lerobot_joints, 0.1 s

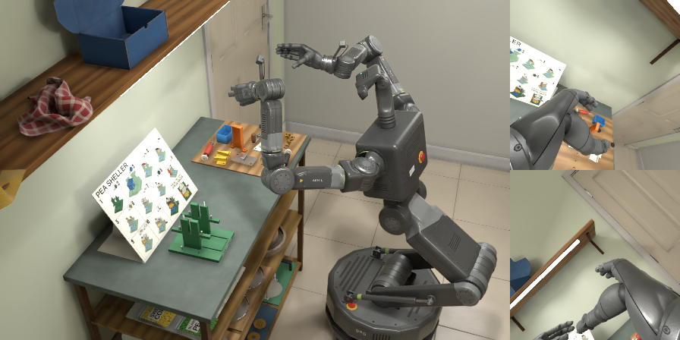R joints 144 23 -78 113 -145 72 -15, 465 84 469, 50 86 6, 82 -50 28, 96, tips 15 -12 123, 21 106 124, 4 106 125, -13 107 122, -28 104 102. L joints 116 50 -31 90 -100 100 -83, 521 277 412, 38 -82 -43, -84 -50 20, 68, tips 15 -5 124, 24 -88 126, 6 -89 125, -10 -40 66, -21 -39 60. Torso joints 141. Base. Camera -492 1777 1382, 44 -67 -59, -85 -53 -3
{"right_j1.pos": 144.0, "right_j2.pos": 22.9, "right_j3.pos": -78.5, "right_j4.pos": 112.9, "right_j5.pos": -144.8, "right_j6.pos": 72.4, "right_j7.pos": -15.3, "right_grip.pos": 100, "right_thumb_x.pos": 14.9, "right_thumb_y.pos": -12.0, "right_thumb_z.pos": 123.1, "right_index_x.pos": 21.1, "right_index_y.pos": 105.6, "right_index_z.pos": 124.2, "right_middle_x.pos": 3.9, "right_middle_y.pos": 106.3, "right_middle_z.pos": 125.3, "right_ring_x.pos": -12.6, "right_ring_y.pos": 106.7, "right_ring_z.pos": 121.6, "right_little_x.pos": -28.1, "right_little_y.pos": 104.3, "right_little_z.pos": 102.2, "left_j1.pos": 116.5, "left_j2.pos": 50.3, "left_j3.pos": -30.6, "left_j4.pos": 90.0, "left_j5.pos": -99.8, "left_j6.pos": 99.7, "left_j7.pos": -83.1, "left_grip.pos": 71, "left_thumb_x.pos": 15.1, "left_thumb_y.pos": -5.4, "left_thumb_z.pos": 124.3, "left_index_x.pos": 23.8, "left_index_y.pos": -87.9, "left_index_z.pos": 125.5, "left_middle_x.pos": 6.1, "left_middle_y.pos": -88.7, "left_middle_z.pos": 125.3, "left_ring_x.pos": -9.7, "left_ring_y.pos": -40.3, "left_ring_z.pos": 66.4, "left_little_x.pos": -21.5, "left_little_y.pos": -38.7, "left_little_z.pos": 59.6, "t1.pos": 141.4, "forward.pos": 0.0, "left.pos": 0.0, "turn_left.pos": 0.0}

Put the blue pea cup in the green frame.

{"right_j1.pos": 144.0, "right_j2.pos": 22.9, "right_j3.pos": -78.5, "right_j4.pos": 112.9, "right_j5.pos": -144.8, "right_j6.pos": 72.4, "right_j7.pos": -15.3, "right_grip.pos": 100, "right_thumb_x.pos": 14.9, "right_thumb_y.pos": -12.0, "right_thumb_z.pos": 123.1, "right_index_x.pos": 21.1, "right_index_y.pos": 105.6, "right_index_z.pos": 124.3, "right_middle_x.pos": 3.9, "right_middle_y.pos": 106.3, "right_middle_z.pos": 125.3, "right_ring_x.pos": -12.6, "right_ring_y.pos": 106.7, "right_ring_z.pos": 121.6, "right_little_x.pos": -28.2, "right_little_y.pos": 104.3, "right_little_z.pos": 102.2, "left_j1.pos": 115.6, "left_j2.pos": 44.3, "left_j3.pos": -34.2, "left_j4.pos": 81.8, "left_j5.pos": -101.6, "left_j6.pos": 95.7, "left_j7.pos": -93.2, "left_grip.pos": 70, "left_thumb_x.pos": 15.1, "left_thumb_y.pos": -5.3, "left_thumb_z.pos": 124.3, "left_index_x.pos": 23.7, "left_index_y.pos": -87.9, "left_index_z.pos": 125.6, "left_middle_x.pos": 6.8, "left_middle_y.pos": -88.6, "left_middle_z.pos": 125.3, "left_ring_x.pos": -9.8, "left_ring_y.pos": -40.6, "left_ring_z.pos": 66.5, "left_little_x.pos": -20.6, "left_little_y.pos": -38.9, "left_little_z.pos": 60.0, "t1.pos": 141.4, "forward.pos": 0.0, "left.pos": 0.0, "turn_left.pos": 0.0}
